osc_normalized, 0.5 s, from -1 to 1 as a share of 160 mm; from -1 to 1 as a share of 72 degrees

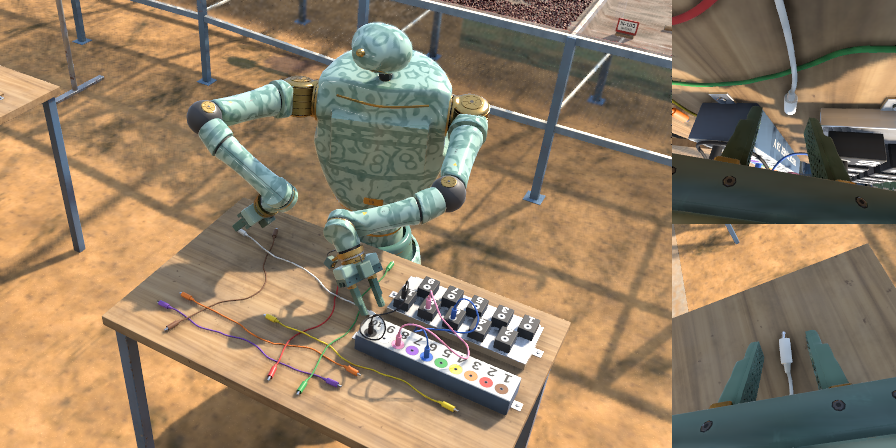R 388 -335 43, -32 -57 -76, -88 47 1, 44. L 639 59 36, 43 48 -77, -73 68 1, 44. Base. Camera 2027 161 1341, -79 -11 -61, -17 98 4

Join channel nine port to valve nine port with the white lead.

[0.020, 0.001, -0.084, 0.004, -0.010, -0.051, 0.71, -0.015, 0.003, -0.052, 0.007, -0.011, 0.000, 0.62, 0.000, 0.000, 0.000]
